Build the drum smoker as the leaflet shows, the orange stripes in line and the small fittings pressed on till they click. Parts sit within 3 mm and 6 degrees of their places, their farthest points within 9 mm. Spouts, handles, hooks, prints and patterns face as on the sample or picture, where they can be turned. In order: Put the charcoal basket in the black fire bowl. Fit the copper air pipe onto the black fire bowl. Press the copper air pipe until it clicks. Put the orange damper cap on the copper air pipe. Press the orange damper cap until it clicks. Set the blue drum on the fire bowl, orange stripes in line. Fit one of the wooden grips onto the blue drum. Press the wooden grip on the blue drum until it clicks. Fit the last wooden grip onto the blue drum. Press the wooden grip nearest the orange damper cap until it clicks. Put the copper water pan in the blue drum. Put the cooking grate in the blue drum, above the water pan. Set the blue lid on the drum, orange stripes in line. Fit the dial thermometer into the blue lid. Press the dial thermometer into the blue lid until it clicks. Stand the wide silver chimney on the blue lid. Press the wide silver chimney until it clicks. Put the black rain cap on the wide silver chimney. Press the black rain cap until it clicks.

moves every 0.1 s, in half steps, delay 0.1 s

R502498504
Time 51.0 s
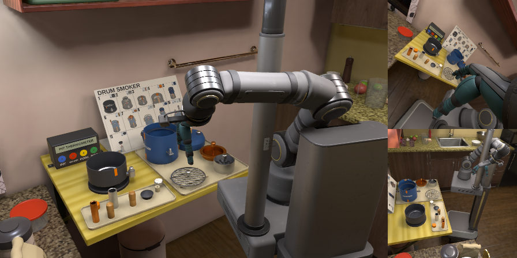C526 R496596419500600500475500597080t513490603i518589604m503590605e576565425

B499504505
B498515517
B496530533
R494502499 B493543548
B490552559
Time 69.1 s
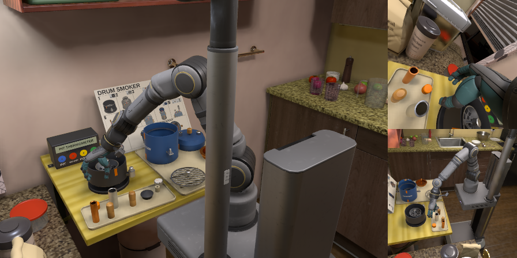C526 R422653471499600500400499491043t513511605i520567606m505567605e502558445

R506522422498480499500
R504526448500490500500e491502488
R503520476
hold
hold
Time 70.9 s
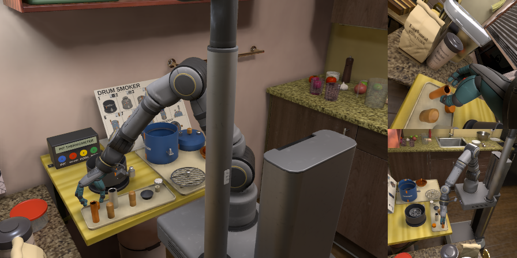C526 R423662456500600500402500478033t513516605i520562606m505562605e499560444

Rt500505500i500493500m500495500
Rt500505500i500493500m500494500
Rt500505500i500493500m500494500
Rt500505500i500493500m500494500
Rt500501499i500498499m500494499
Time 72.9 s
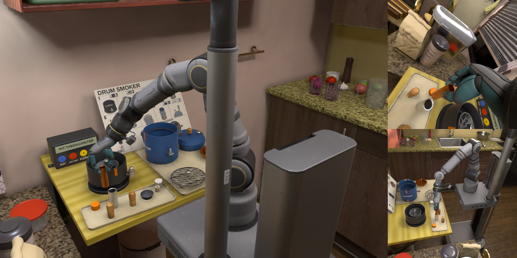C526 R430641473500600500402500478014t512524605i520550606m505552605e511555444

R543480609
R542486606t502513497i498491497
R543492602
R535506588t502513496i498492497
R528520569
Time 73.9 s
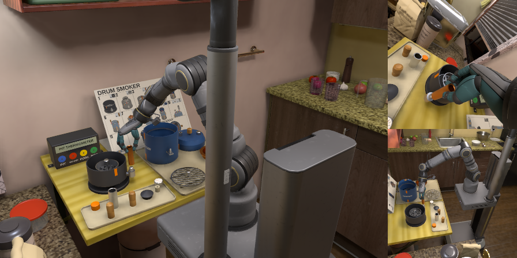C526 R443644508500600500402500478013t512524605i521550606m505552606e502561456

hold
hold
hold
R499500502498500503500
R496504502495500504500
R496510502
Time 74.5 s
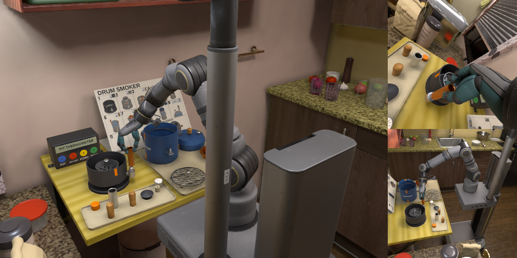C526 R443644508499600499402499478013t512524605i521550606m505552606e502561456

R499516502
R502520501
R502522501
R502520501
R500518500
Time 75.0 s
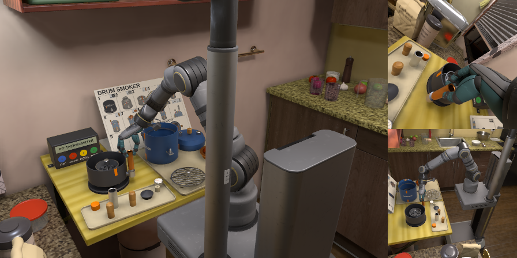C526 R443649508498600498402498478013t512524605i521550606m505552606e500563459

hold
hold
hold
R501500503t501507499i499496499m500497499
R501496503t500501500i500499500m500499500
R502486501t500499500i500501500m500501500
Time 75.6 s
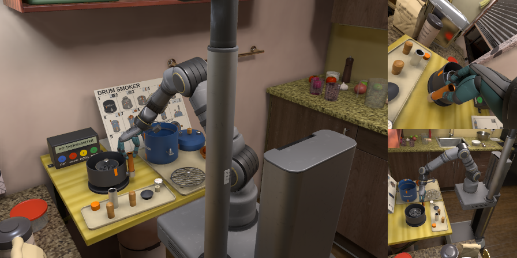C526 R443650508498600498402498478014t512524605i521550606m505552606e500563459

R502474501t500499500i500502500m500502500
R504468500504500498500t500498500i500502500m500503500
R509470501t500498500i500503500m500503500
R507480500504500498500t500495499i499508499m500505499
Rt501497499i499507499
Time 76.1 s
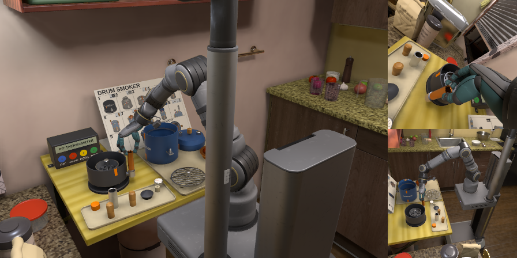C526 R443645508499600499402499478020t512521605i521552606m505555606e502561457

R502498501t501500500m500503500
Ri500501500
hold
hold
Rt500505500i500495500m500495500
Rt500506500i500494500m500494500
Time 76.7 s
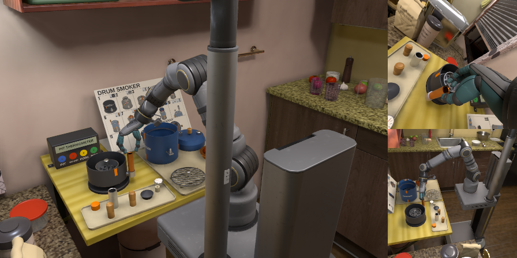C526 R444644508500600500402500478026t513520605i520558605m506559606e503561456

Rt500506500i500494500m500494500
Rt500505500i500494500m500494500
Rt500505500i500494500m500494500
Rt500505500
Rt500505499i499497499m500497499
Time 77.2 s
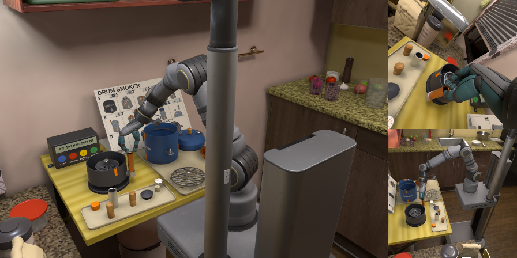C526 R444644508500600500402500478008t513528605i521549606m506549606e503561456

Rt500501500i499499500
R501502503t500501500
R501506503
R500512500
R500514500
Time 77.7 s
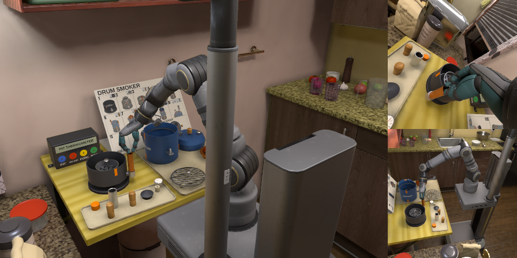C526 R444645508500600500402500478003t513531605i520547606m505547605e503561457

R502516501
R502520501i501501500
R503522502
R503522502
R505514503i501503501m500501501
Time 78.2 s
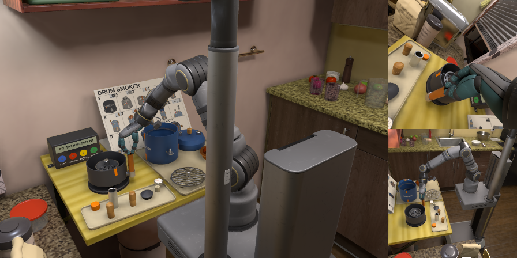C526 R443646508499600500402499478002t513531605i520545604m505547604e502561457

R505496503
R503482502i501503501
R502480501i501503501
Ri500500501
R502496501i499499500
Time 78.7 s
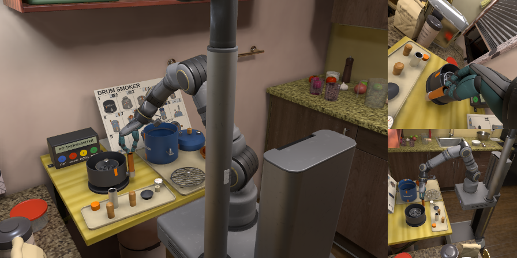C526 R444643508500600500402500478004t513532605i521549606m505548605e503561456

hold
hold
R497486493t500496500i500504500m500504500
R489478484498496499500t500490500i500509500m500509500
R476486466500490500500t500485500i500514500m500514500
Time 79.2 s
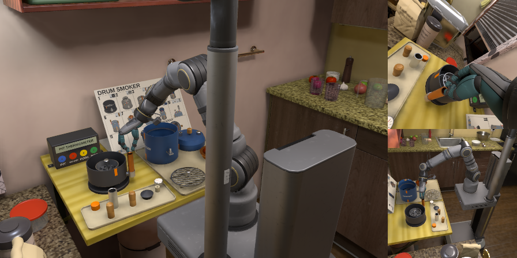C526 R443641507500600500403500478010t513528605i520551605m506551605e504560455

R462506451500482500500t500482500i500517500m500517500
R452528433500474500500t500484500i500516500m500515500
R444542423500468500500
R441552417500464500500e458520495
R439556415500462500500e451526496
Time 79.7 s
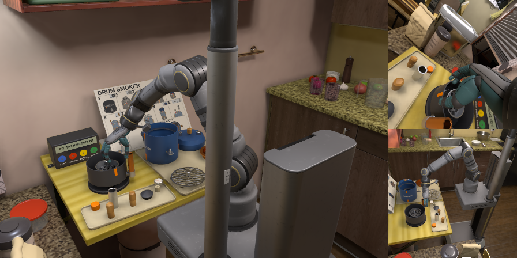C526 R432648491500600500409500458049t513508605i520571606m506570605e499562454

R441560417500462500500
R443564420499464502500
R450568432499470502500
R461570445499476502500
R478564467500484500500
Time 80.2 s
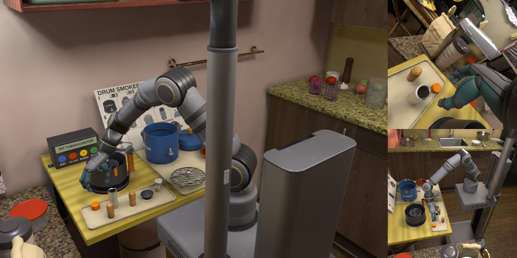C526 R420661475500600500423500436050t513508605i520571606m506571605e489568454

R490554486
R499532497
hold
hold
hold
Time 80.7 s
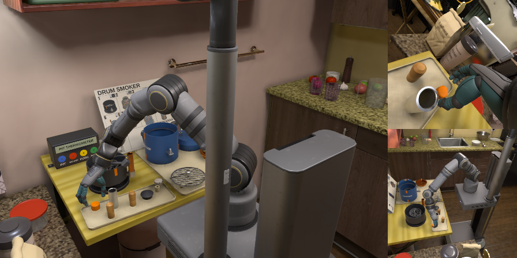C526 R418670472500600500426500433050t513508605i520571606m506571605e484574456

hold
R501512503t500505500i500496500m500495500
R503526502
R503534502t500505500i500495500m500495500
R503530502t500504500i500495500m500495500
R502520504t500504500i500495500m500495500
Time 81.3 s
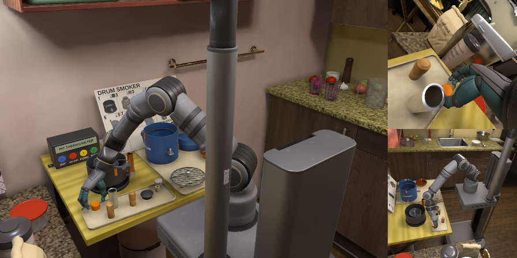C526 R418676472500600500426500433040t513513605i520566606m506565605e482576457

R502508501499500502500t500504500i500495500m500495500
Rt500504500i500495500m500495500
Rt500504500i500494500m500495500
Rt499505500i500494500m500495500
Rt499505500i500494500m500494500
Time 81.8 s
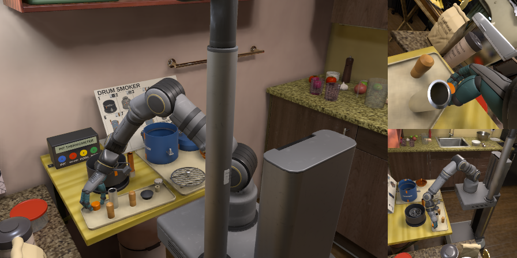C526 R418677472500600500426500433028t513518605i520558606m505558605e482577458

Rt500503500i500494500m500499500
Rt500500499
R501496503t500507498i500498499m500497498
R501492503t501512497i499497498m500494498
R501482503e502492489
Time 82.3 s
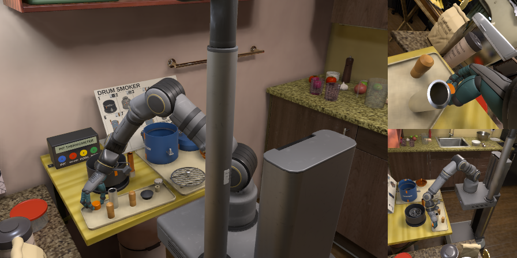C526 R418677472500600500426500433023t512519604i520554606m506556605e482577458

R502470501500502500500t501510498m500495499
R508454510500506500500i500496499
R517440522500514500500
R526436537498524499500
R531440545498534499500t501510498m499495498
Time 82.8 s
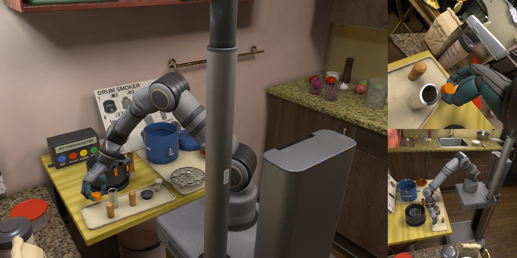C526 R420667474500600500422500437023t513520604i520555605m506556606e485572456

R535446550500540500500
R537446551500542500500t501511498m499494498
R537448551500540500500i499495499
R536448553500540500500t500511498
R536448553500540500500
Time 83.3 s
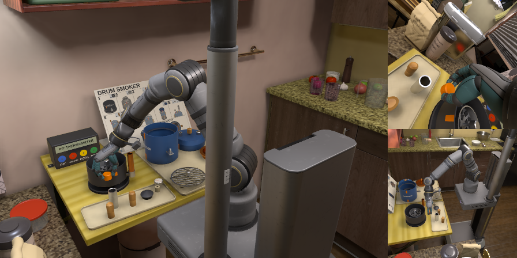C526 R429653487500600500405499468022t513520604i520555605m505556605e498562453

R536448553500540500500
R536450553500540500500
R536450553500540500500
R537452554500540500500t500512497
R539456555500540500500
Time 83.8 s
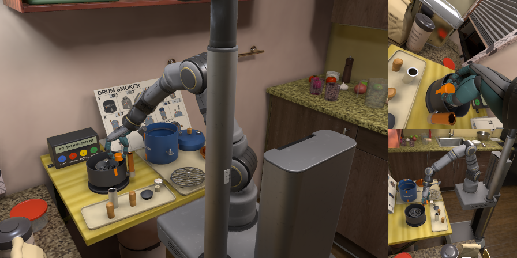C526 R436643498499600500400499497022t513520605i520554605m505556605e505558450

R537470554501534498500
R533486546501524498500t500512497i499494498m500493497
R521512531500514500500
R511528516500506500500
R503528507
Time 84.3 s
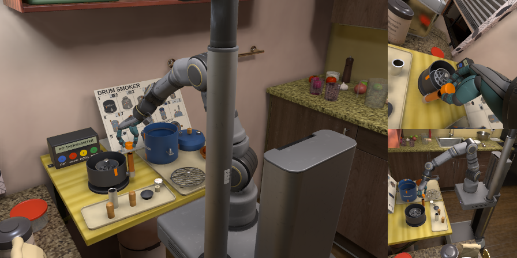C526 R443640508499600500402499518022t513520604i520554605m505555605e509557450

hold
hold
hold
R498500499
R498504499499500497500
R498510499
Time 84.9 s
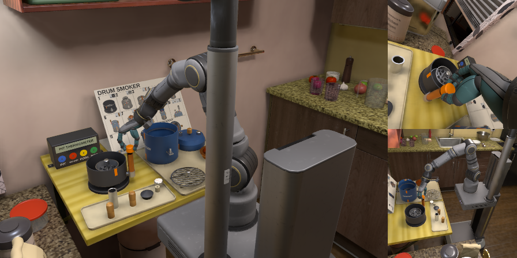C526 R443642508500600500402500518022t513520604i520554605m505555605e508557450

R499514502
R499518502
R502518501e486506500
R502516501
R500514500
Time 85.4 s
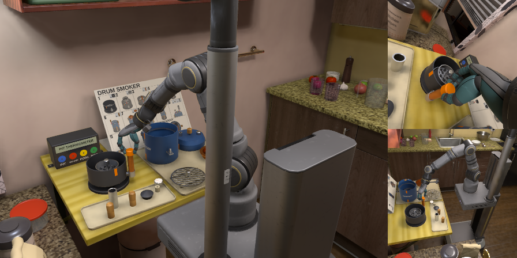C526 R443646508501600500402501518022t513520604i520554605m505555605e506558451

hold
hold
R502500501
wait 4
R502502501
hold
hold
R502498501t500510498i499496499m500496499
R502496501t500503500i500499500m500498500
R502488501t500499500i500501500m500501500
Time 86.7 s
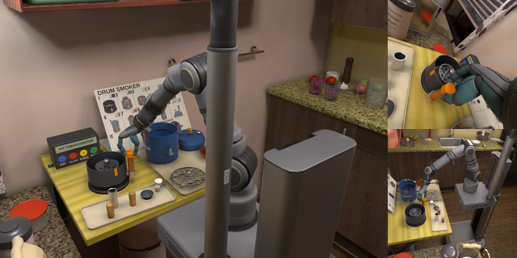C526 R443647508501600500402501518022t513520604i520554605m505556605e505558451

R502480501t500499500i500501500
R504474500499500502500t500498500i500502500m500502500
R509476501501500503500t500498500i500502500m500502500
R508484503t500496500i500504500m500504500
Rt500497500i500504500m500504500
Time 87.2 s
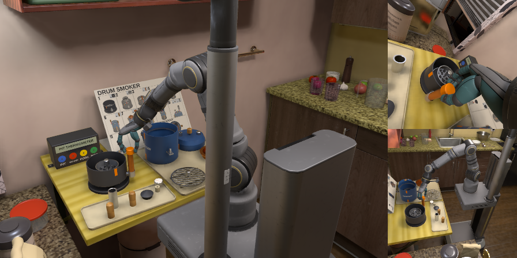C526 R444643508500600500402500518028t512517605i520557605m505558605e508557450

Rt500499500i500504500
Rt500501500
Ri500502500
Rt500505500i500497500m500497500
Rt500510500i500491500m500491500
Rt500513500i500488500m500488500
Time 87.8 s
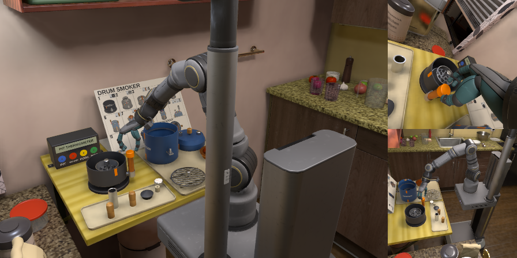C526 R444642508500600500402500518029t512518605i520560605m505560606e508557450

Rt500504499i500499500m500498499
Rt501508498i499497499m500496498
Rt500503500i500497500m500497500
Rt500503500i500497500m500497500
Rt500505498i500496499m500497499
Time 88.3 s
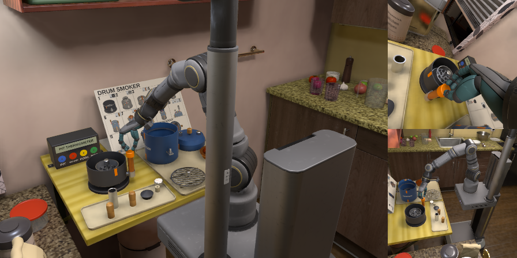C526 R444642508500600500402500518009t513529604i520551605m505551605e508557450

Rt500499500i500499500m501500500
Rt500502500i500498500m500499500
Rt500497502i500500501m500500501
Rt500501500i500499500m500499500
Rt501506498i499497499m500496499
R500504500t500499500i500499500m500499500
R500510500i500501500
R502514501t499496501m500502501
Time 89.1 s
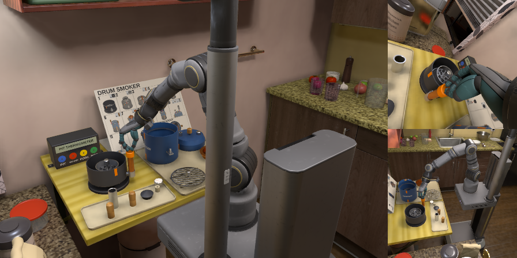C526 R444643508500600500402500518003t513532604i520548605m505548605e508557450

R501516503
R502518501
R502522501
R503522502i500502501
R503522502
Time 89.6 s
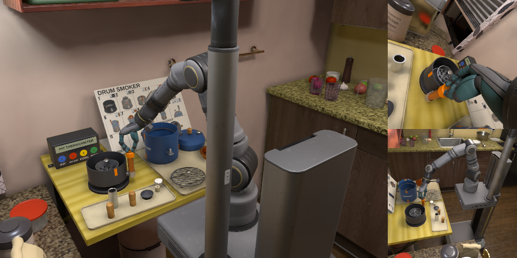C526 R444644508498600500402498518006t513529604i520548604m505547604e507557450

Rt500503500m500501501
Rt501507498i500499500m500499500
Rt501512496i499497499m500497498
R503518502
R503504502t501508498i500498500m500499500
R502488504t501501500i500501501m500504502
R502476513t500496501i500502501m500506503
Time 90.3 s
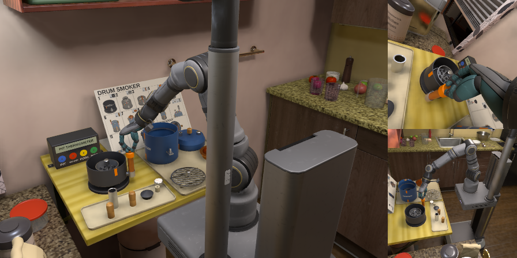C526 R444644508499600500402499518001t513533603i520549605m505545603e508557450

R502466527499502497500t500493502
R507472554499508497500t500494501
R511482582499516494500t500497500m500501500
R512492606498520492500
R515498620496524491500
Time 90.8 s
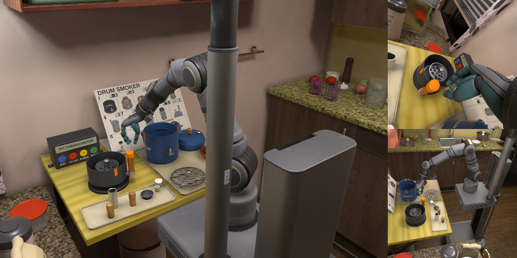C526 R445638519502600499403502524011t513528605i520551605m505551606e503560454

R517500625496526491500
R515502627498526492500
R515502627498526492500
R515502624498526492500
R514504619498524492500
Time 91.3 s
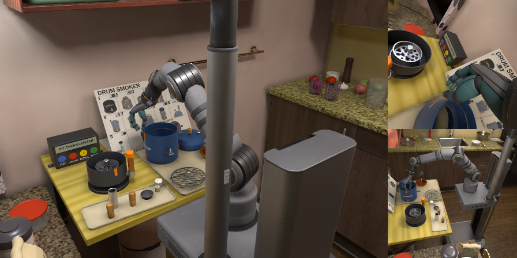C526 R449638548509599495410511543011t513527604i520551605m505551605e494575471

R514508607497520493500
R512518580498514496500
R508524552
R503518525
hold
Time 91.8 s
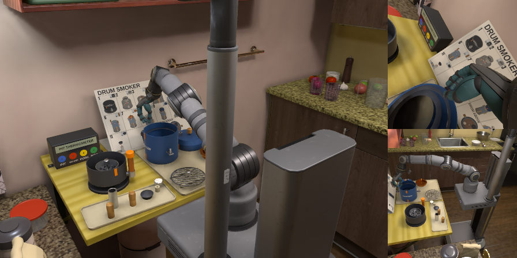C526 R451642567513599491417516553011t513527604i520551605m505551605e495592486

R501500503
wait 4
R500498500
hold
hold
R502498501
hold
hold
hold
R500514500t500495500i500506500m500506500
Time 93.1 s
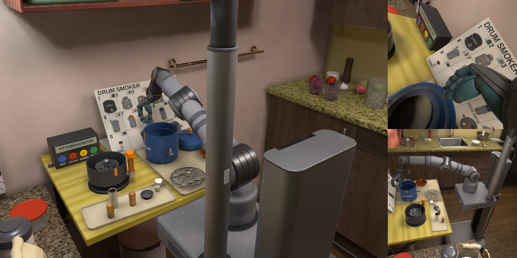C526 R451642568512599491417515553011t513527604i520551605m505551605e495592487

R500532500t500492500i500509500m500509500
R498550499
R500560500501500498500m500504500
R500566500e487518499
R500564500e486522500
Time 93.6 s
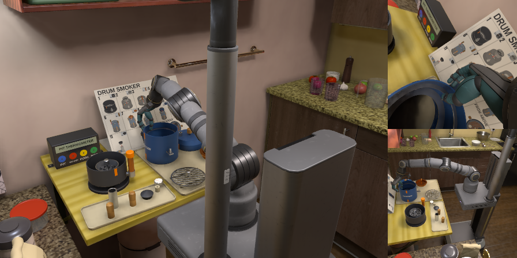C526 R451652568513599492417516553027t513520604i520559605m505560605e494593487

R500556500
R500544500
R502526501
hold
hold
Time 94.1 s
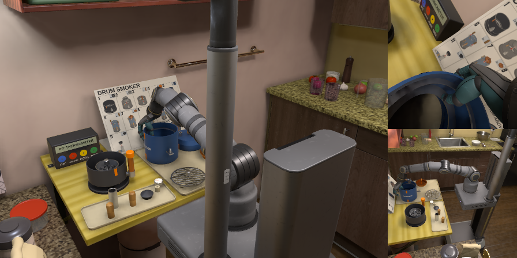C526 R451663568513599492417516554027t513519604i520560605m505560605e492598487

hold
Rt500503500i500497500m500497500
Rt500505500i500495500m500495500
Ri500495500m500495500
Rt500504500i500495500m500495500
Rt500504500i500495500m500495500
Ri500495500m500495500
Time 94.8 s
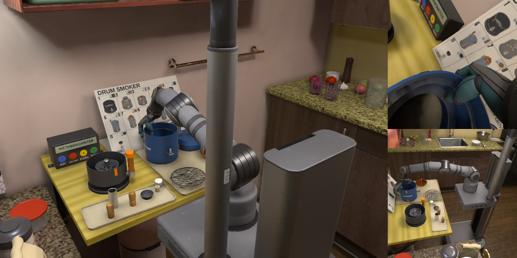C526 R451663568513599492417516554016t513525604i520554605m505554605e492598487

Rt500504500i500495500m500495500
Rt500504500i500494500m500494500
Rt500504500i500494500m500494500
Rt500504500i500494500m500494500
Rt500501500m500497500
